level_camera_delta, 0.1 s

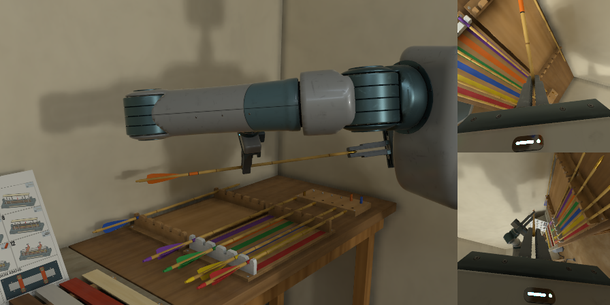R 382 333 1418, -98 10 -15, 14 95 -28, 9. L 53 371 1371, -1 81 58, -18 -57 80, 7. Base. Camera 581, 0 23 97, 100 0 0

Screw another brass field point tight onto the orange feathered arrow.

R500500500426507488491 L500498500519499502493 B500500500
